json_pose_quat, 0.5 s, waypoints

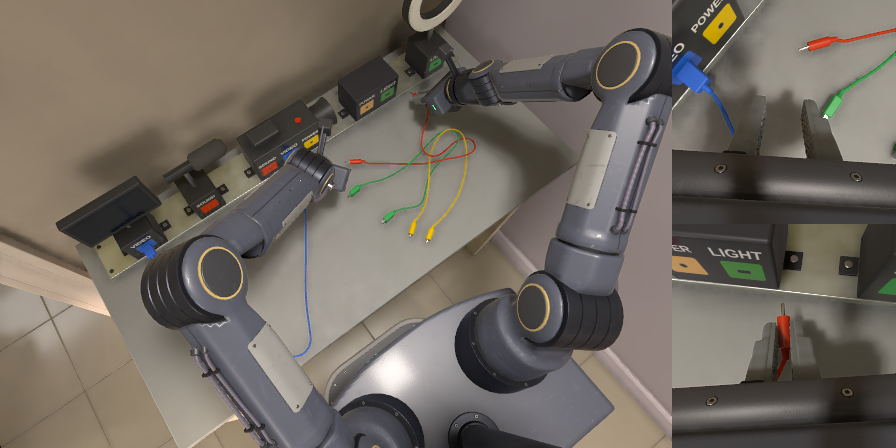R 595 -398 67, 63 13 -76, 21 -98 1, 10. L 549 -96 92, 32 -34 -88, -80 -60 -6, 30. Base. Camera 155 119 954, 31 -17 -94, -57 -82 -4
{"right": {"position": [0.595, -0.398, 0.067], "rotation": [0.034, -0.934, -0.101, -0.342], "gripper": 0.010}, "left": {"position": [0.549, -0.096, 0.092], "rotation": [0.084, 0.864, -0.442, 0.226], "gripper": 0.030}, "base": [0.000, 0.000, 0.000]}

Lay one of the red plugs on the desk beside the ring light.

{"right": {"position": [0.591, -0.480, 0.055], "rotation": [-0.025, -0.937, 0.062, -0.342], "gripper": 0.000}, "left": {"position": [0.532, -0.109, 0.088], "rotation": [0.116, 0.775, -0.599, 0.163]}}
